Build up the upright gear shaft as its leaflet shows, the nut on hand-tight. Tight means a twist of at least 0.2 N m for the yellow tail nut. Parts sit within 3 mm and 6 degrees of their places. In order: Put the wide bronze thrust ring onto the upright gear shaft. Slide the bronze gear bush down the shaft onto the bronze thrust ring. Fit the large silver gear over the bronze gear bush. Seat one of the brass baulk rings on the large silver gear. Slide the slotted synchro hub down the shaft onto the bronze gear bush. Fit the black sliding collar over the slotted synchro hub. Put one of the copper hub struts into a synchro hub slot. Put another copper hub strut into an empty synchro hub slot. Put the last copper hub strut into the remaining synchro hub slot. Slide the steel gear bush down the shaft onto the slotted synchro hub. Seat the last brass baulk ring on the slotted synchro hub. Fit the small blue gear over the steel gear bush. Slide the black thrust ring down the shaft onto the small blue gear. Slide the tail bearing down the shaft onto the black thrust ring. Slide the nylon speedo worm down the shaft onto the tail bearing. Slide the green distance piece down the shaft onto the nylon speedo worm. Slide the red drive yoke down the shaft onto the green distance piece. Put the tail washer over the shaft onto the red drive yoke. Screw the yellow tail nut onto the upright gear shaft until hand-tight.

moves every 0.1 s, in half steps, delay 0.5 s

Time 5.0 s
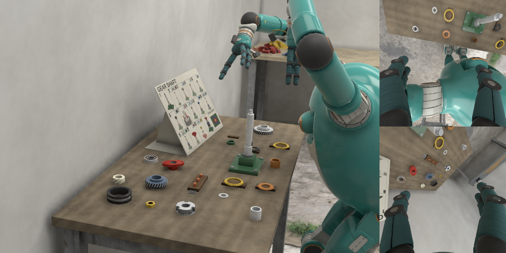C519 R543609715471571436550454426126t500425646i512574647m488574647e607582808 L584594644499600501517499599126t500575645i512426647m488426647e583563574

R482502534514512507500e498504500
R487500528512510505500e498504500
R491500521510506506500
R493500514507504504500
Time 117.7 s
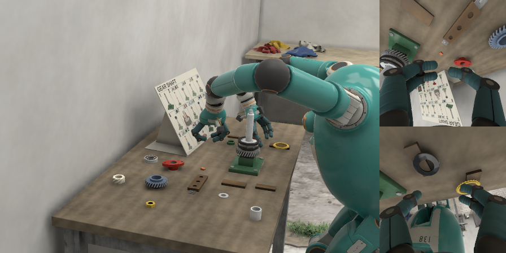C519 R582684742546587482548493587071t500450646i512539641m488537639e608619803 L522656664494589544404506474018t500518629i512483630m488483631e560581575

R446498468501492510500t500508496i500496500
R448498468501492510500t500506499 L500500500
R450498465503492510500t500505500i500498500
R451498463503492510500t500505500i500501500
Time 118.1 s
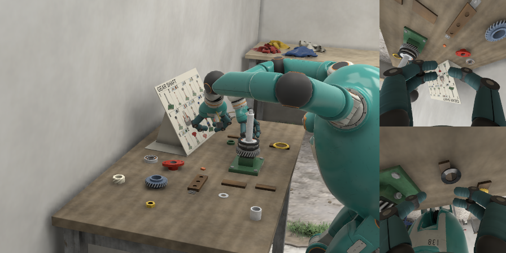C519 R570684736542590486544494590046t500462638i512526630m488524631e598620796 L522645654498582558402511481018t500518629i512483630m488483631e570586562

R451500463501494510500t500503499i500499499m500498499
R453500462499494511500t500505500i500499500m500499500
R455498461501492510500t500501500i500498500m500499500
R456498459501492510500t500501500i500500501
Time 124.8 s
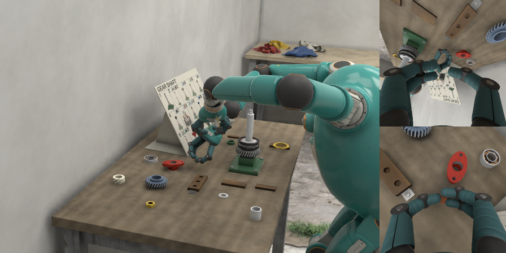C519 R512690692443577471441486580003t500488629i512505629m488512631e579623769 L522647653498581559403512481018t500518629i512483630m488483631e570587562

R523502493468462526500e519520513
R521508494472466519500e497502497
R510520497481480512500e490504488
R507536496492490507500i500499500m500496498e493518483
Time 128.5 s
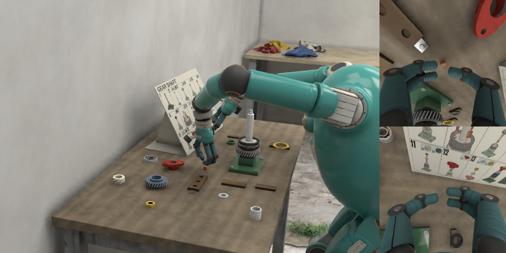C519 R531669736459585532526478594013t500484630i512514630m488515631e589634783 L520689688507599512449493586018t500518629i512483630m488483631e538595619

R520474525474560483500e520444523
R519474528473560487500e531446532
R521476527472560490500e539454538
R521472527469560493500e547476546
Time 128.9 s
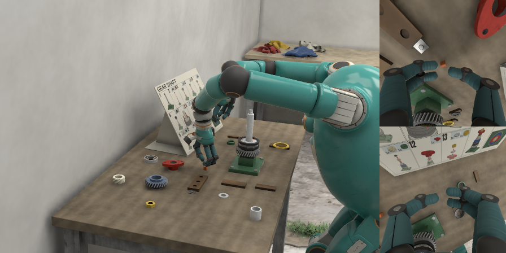C519 R536663742492594533563479575013t500484630i512514630m488515631e585619782 L520689688507599512449493586018t500518629i512483630m488483631e538595619

R521474529468560497500
R524476530468560499500
R526474530469558501500
R525474528470558505500
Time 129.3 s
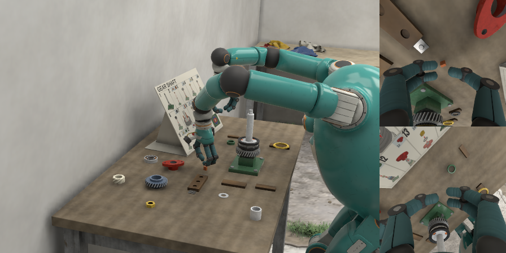C519 R541657747515598512588481543013t500484630i512514630m488515631e590606787 L520689688507599512449493586018t500518629i512483630m488483631e538595619

R525474528471560509500
R525474528472560513500
R527476527473560514500
R526478525477556515500
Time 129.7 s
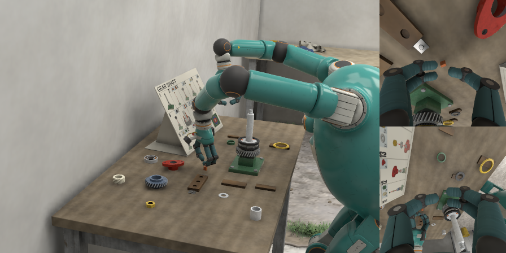C519 R546652753516597482599484503013t500484630i512514630m488515631e602603798 L520689688507599512449493586018t500518629i512483630m488483631e538595619

R523482522480550517500
R517504516485536513500
R509532510494520506500
R501532504497508503500
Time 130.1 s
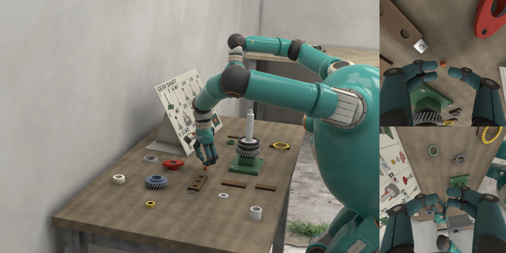C519 R551646758496591458591486461013t500484630i512514630m488515631e622603810 L520689688507599512449493586018t500518629i512483630m488483631e538595619

R498514501
hold
hold
L498512501500506500500t500498500m500501499
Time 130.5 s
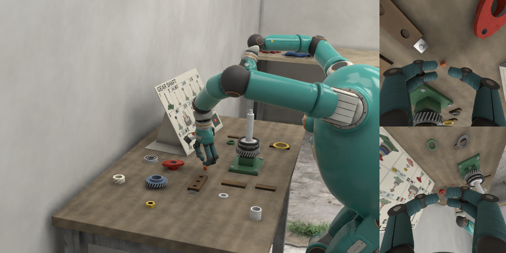C519 R556643762469582452573488433013t500484630i512514630m488515631e644598814 L520689688507599512449493586018t500518629i512483630m488483631e538595619

L499524502500510500500t500496499i500502500m500503499
L501530502500510500500t500498500m500502500
L500528500t500498499m500501499
L498518501t500498499i500501499m500502499
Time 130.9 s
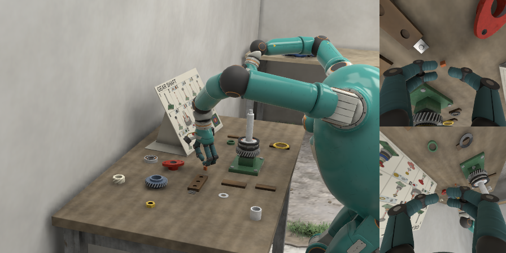C519 R556647763466581452570488430013t500484630i512514630m488515631e647599814 L520689688507599512449493586018t500518629i512483630m488483631e538595619

Lt500501500i500501500m500500501
L500500500500502500500t500501501m500500501
Lt500498501i500503501m500503501
Lt500496501i500504501m500505500
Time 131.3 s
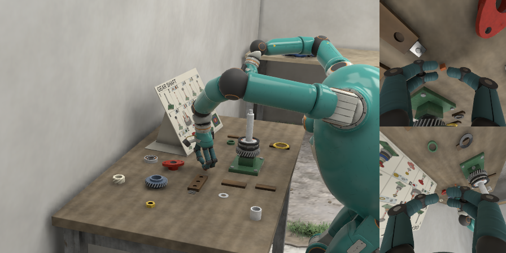C519 R556647763466581452571488430013t500484630i512514630m488515631e646599814 L520693689508599512454493588013t500515629i512484630m488485630e537598620

Lt500495500i500505500m500505499
Lt500496500i500505500m500506500
Lt500501500i500505500m500501500
Li500505500m500501499
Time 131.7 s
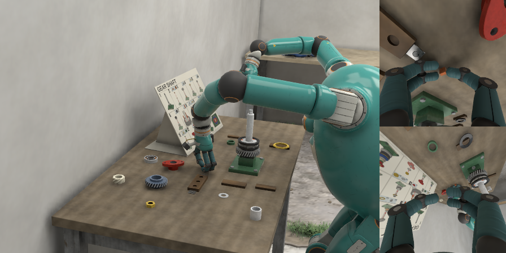C519 R556647763466581452571488430013t500484630i512514630m488515631e646599814 L520695689508599512455493589013t500515629i512485630m488486631e537599621

Lt500499499i500500499m500502499
Lt500496498i500500499m500503498
Li500500499
hold
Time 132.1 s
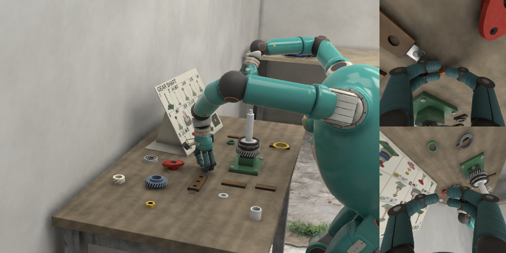C519 R556647763466581452571488430013t500484630i512514630m488515631e646599814 L520695689508599512455493589006t500512630i512490631m488488632e537599621

Lm500504498
hold
hold
L504480499500498500500
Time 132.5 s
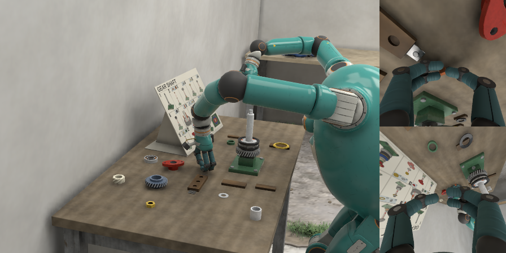C519 R556647763466581452571488430013t500484630i512514630m488515631e646599814 L520695689508599512455493589005t500513630i512493630m488489631e537599621

L512460498500494500500e507466489
L533452498502482499500e511454486
L556454498502470499500e515444481
L572452495502462499500
L582446494502456499500
L586446493504454499500
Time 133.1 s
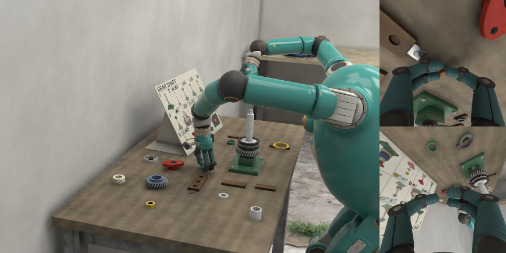C519 R556647763466581452571488430013t500484630i512514630m488515631e646599814 L520694689508599511454493589004t500512630i512493630m488489631e537598620

L586444495504452499500
L586446495504452499500
L584448495504454499500
L575458505502458499500e533444519
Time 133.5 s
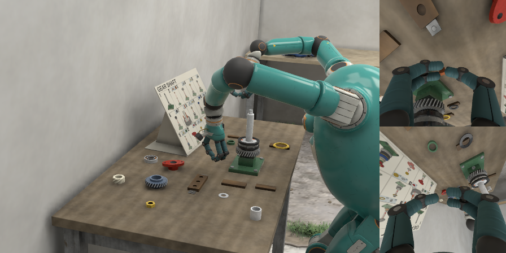C519 R556647763466581452571488430013t500484630i512514630m488515631e646599814 L531683688506599515438492578004t500512630i512493630m488489631e540586617

L560472517502464499500e528452537
L532496530502478499500
L507516538502490499500
L497516526
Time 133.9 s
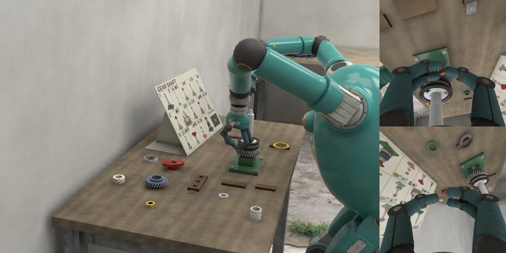C519 R556647763466581452571488430013t500484630i512514630m488515631e646599814 L550671687500598519415490551004t500512630i512493630m488489631e547572613

L498506509499500498500
hold
hold
L500502500500496500500
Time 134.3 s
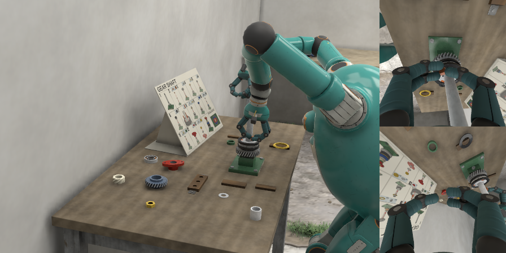C519 R556647763466581452571488430013t500484630i512514630m488515631e646599814 L563665690495598520405489528004t500512630i512493630m488489631e553562620

L498504501501492502500
L498506501501490502500
L501506502500492500500
L501510502500496500500
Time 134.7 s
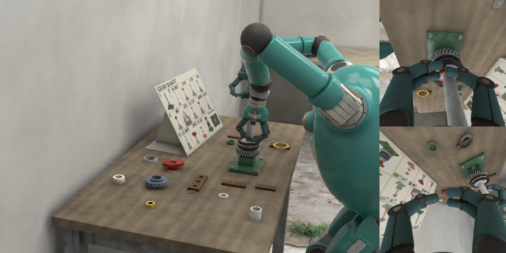C519 R556647763466581452571488430013t500484630i512514630m488515631e646599814 L563667693496598520404490527004t500512630i512493630m488489631e551564624

L500512500
L499510498
hold
L500500500
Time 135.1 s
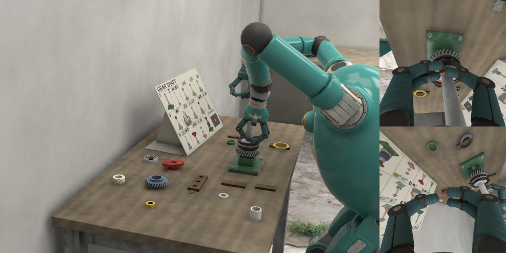C519 R556647763466581452571488430013t500484630i512514630m488515631e646599814 L563668693494598520403489522004t500512630i512493630m488489631e552563625

hold
Lt500498499m500503499
Lt500499500m500501500
Lt500501500i500499500m500499500
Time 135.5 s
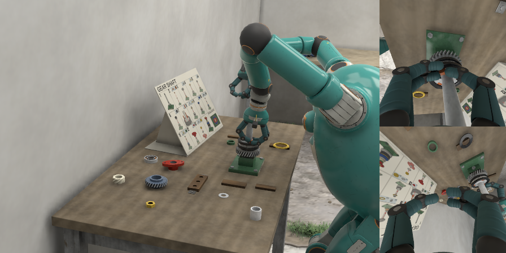C519 R556647763466581452571488430013t500484630i512514630m488515631e646599814 L563670694494598520403489520004t500512630i512493630m488489631e551564627

Lt500503500i500497500m500498500
Lt500504500i500496500m500496500
Li500493501m500496500
Lm500497499
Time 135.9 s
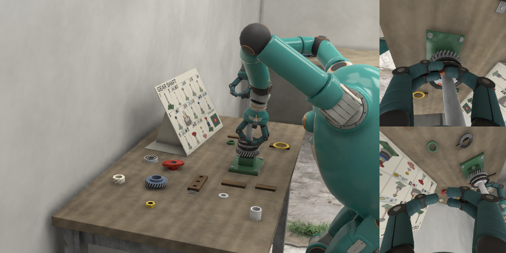C519 R556647763466581452571488430013t500484630i512514630m488515631e646599814 L563670694494598520403489520004t500512630i512493630m488489631e551564627

Lm500499499
Li500498500
hold
L499498498i500499500
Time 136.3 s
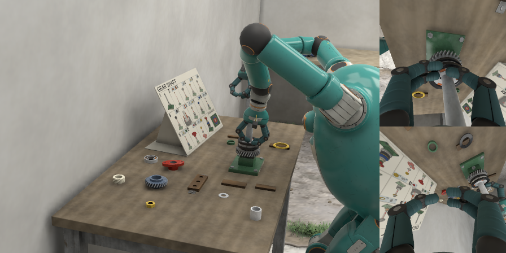C519 R556647763466581452571488430013t500484630i512514630m488515631e646599814 L563670694494598520403489520008t500514630i512491630m488487632e551564627

L502482491
L506466484
L506460479e505496455
L505464482e501500456
L503478489
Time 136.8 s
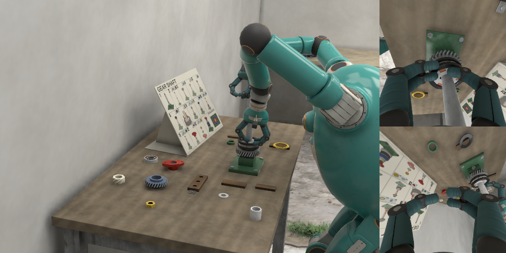C519 R556647763466581452571488430013t500484630i512514630m488515631e646599814 L563670694494598520403489520014t500516630i512486631m488485631e551564627

L501492496
L500500500
hold
hold
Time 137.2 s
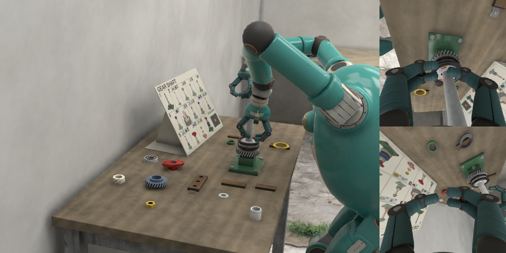C519 R556647763466581452571488430013t500484630i512514630m488515631e646599814 L564664691493598520403489520014t500516630i512485631m488485631e552562620

Lt500507506i500493506m500493506
Lt500524515i500475516m500476516
Lt500542517i500460517m500460517
Lt500548510i500453510m500453510
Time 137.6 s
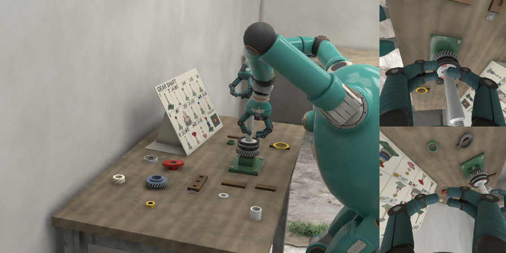C519 R556647763466581452571488430013t500484630i512514630m488515631e646599814 L564661689493598520403489520014t500516630i512485631m488485631e553562617

hold
Lt500521498i500477498m500477498
Lt500509498
Lm500495499
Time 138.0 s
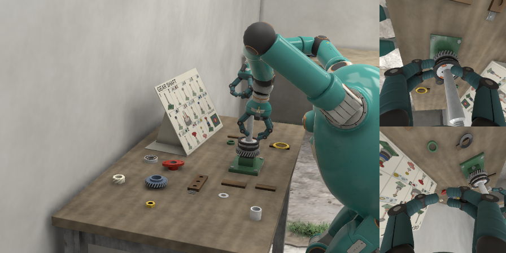C519 R556647763466581452571488430013t500484630i512514630m488515631e646599814 L564661689493598520403489520041t500529641i512471642m488471642e553562617

L499500498t500497499i500504499m500504499
L495502485501500498500t500489500i500512500m500512500
L489504470503500497500t500489500m500511500
L483508457505500494500t500490500i500511500m500511500
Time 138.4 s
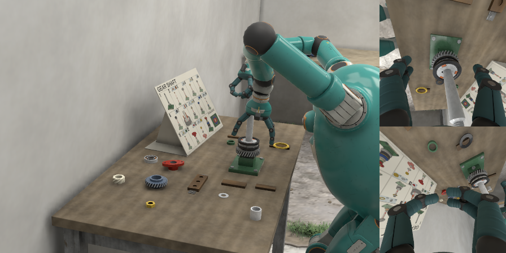C519 R556647763466581452571488430013t500484630i512514630m488515631e646599814 L564661689493598520403489520126t500573647i512429647m488429647e553562617

L481510449506502494500t500493499i500511499m500511499
L480510441508502491500t500494499i500511499m500511499
L478510434508502491500t500495500i500511500m500511500
L476512428508502491500t500494500i500513500m500513500
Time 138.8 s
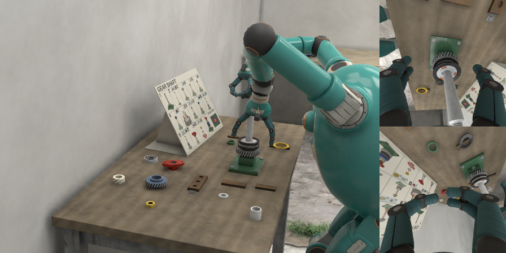C519 R556647763466581452571488430013t500484630i512514630m488515631e646599814 L563661687494598521403490520116t500567646i512434647m488434647e553563615

L476512428508502491500t500493500i500513500m500513500e535540402
L480512429509502489500t500492500i500512500m500512500e543540408
L483510430510502491500t500491500i500511500m500511500e550546410
L486512427508502491500t500491500i500505500m500505500e554554415
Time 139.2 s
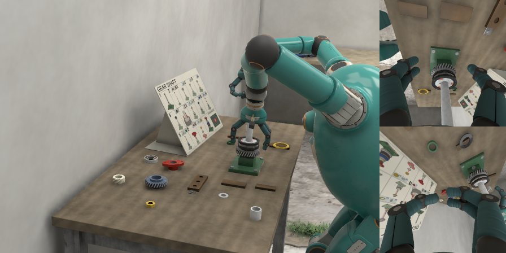C519 R556647763466581452571488430013t500484630i512514630m488515631e646599814 L559663675500597526402494521093t500558646i512447646m488447646e553569598

L490512426508502491500t500491500i500505500m500505500
L493510427508502491500t500491500
L496512426508502491500t500500499i500501500m500501500
L501512427508502491500t500497500i500505500m500505500
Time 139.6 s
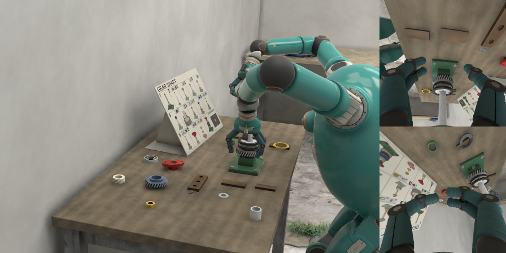C519 R556647763466581452571488430013t500484630i512514630m488515631e646599814 L554666659507594533402500522072t500550646i512461646m488461646e560578576

L505510425508502491500t500497500i500501500m500501500
L507510427508504491500t500495500
L509510426508504491500t500495500
L511512426508502491500t500498500i500501500m500501500
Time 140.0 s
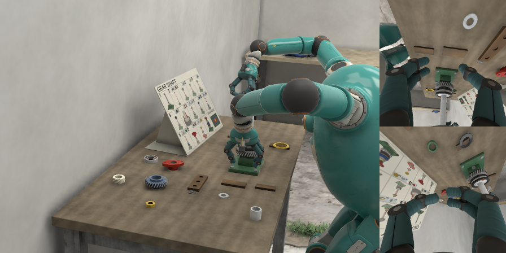C519 R556647763466581452571488430013t500484630i512514630m488515631e646599814 L552668643513591539403504523056t500540646i512467646m488467647e573589559

L512510428508502493500t500496499i500503499m500503499
L512512429508502491500t500498500i500499500m500499500
L513514431506502492500i500499500m500499500
L510520443505502494500
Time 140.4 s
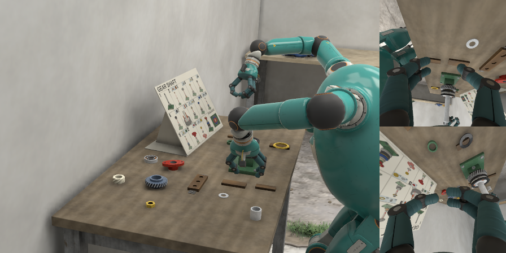C519 R556647763466581452571488430013t500484630i512514630m488515631e646599814 L553670626520588544404509526051t500537645i512468647m488468647e588595549

L508524452505502494500
L505528469e493486504
L501532483e483480507
L500522494500500500500e487492504
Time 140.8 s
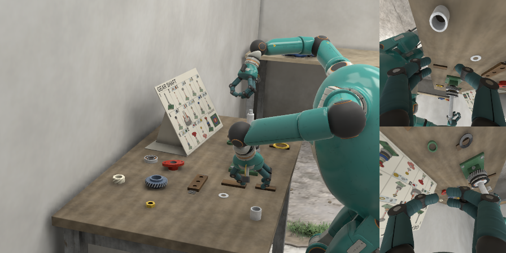C519 R556647763466581452571488430013t500484630i512514630m488515631e646599814 L556673610526583549405513527047t500533645i512469646m488469646e600598545

hold
hold
hold
L499518498t500499500i500501500m500501500
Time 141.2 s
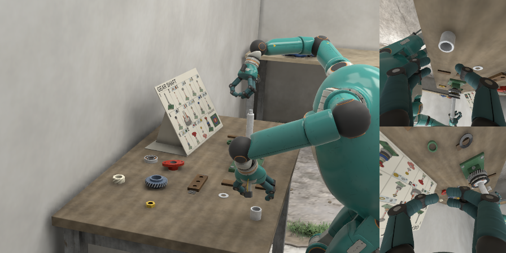C519 R556647763466581452571488430013t500484630i512514630m488515631e646599814 L557679601529581551406516529048t500533645i512468646m488468646e602598545

L498536494i500500501m500500501e475490508
L498540494t500496500i500503500m500503500e469488509
L499536498t500498500i500502500m500502500e473492508
L500522500t500496499i500503499m500503499
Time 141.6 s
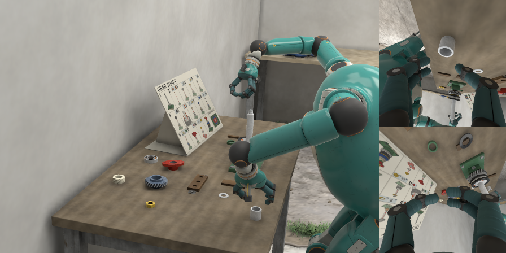C519 R556647763466581452571488430013t500484630i512514630m488515631e646599814 L557680601529581551405516529048t500533645i512468646m488468646e601597545

Lt500501500i500501500m500501500
Lt500501500
Lt500497500i500503500m500503500
Li500505500m500505500
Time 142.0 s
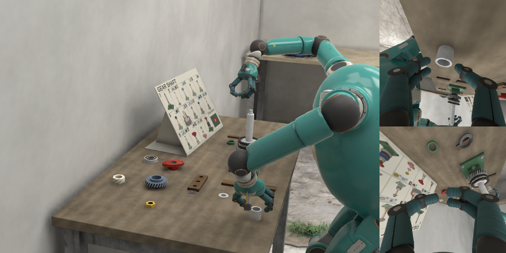C519 R556647763466581452571488430013t500484630i512514630m488515631e646599814 L557687600529581551406516529045t500531645i512469647m488469647e596595546

Lt500496500
Lt500496500i500505500m500505500
Lt500496500i500505500m500505500
Lt500496500
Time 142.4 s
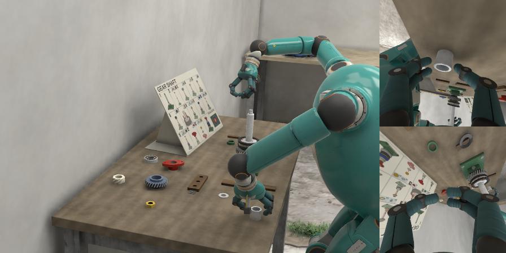C519 R556647763466581452571488430013t500484630i512514630m488515631e646599814 L557689600529581551405516529043t500531645i512471646m488471647e594595547

Lt500499500i500501500m500501500
Lt500497499i500502499m500501499
Lt500495498i500504499m500503499
hold
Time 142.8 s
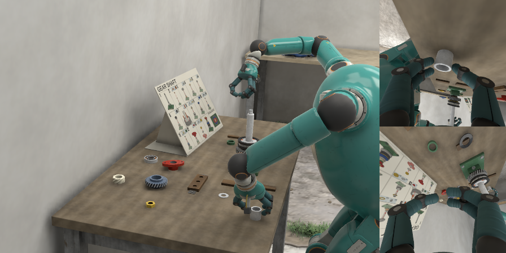C519 R556647763466581452571488430013t500484630i512514630m488515631e646599814 L557689600529581551405515529032t500526645i512476646m488476646e594595547

Lt500494499i500506499m500503500
Lt500495499
hold
L500496500t500495499i500507498m500503499
